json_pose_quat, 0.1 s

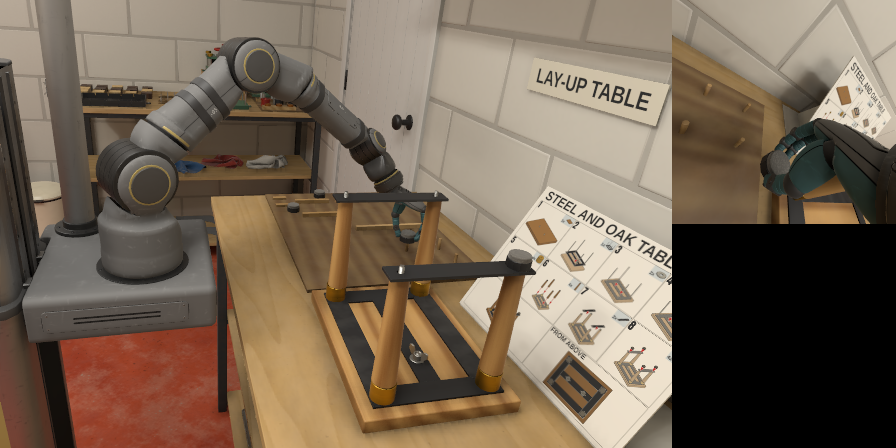R 606 93 110, 3 -2 -100, 85 -53 3, 28, tips 13 18 104, 20 59 105, 5 59 105. Base. Camera 119 -835 571, 30 87 -40, 95 -29 9
{"arm": {"position": [0.606, 0.093, 0.110], "rotation": [0.013, 0.874, 0.486, 0.008], "gripper": 0.028, "thumb": [0.013, 0.018, 0.104], "index": [0.020, 0.059, 0.105], "middle": [0.005, 0.059, 0.105]}, "base": [0.000, 0.000, 0.000]}

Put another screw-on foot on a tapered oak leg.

{"arm": {"position": [0.598, 0.073, 0.178], "rotation": [0.013, 0.813, 0.582, 0.009], "gripper": 0.013, "thumb": [0.015, 0.038, 0.099], "index": [0.019, 0.050, 0.103], "middle": [0.005, 0.050, 0.102]}}
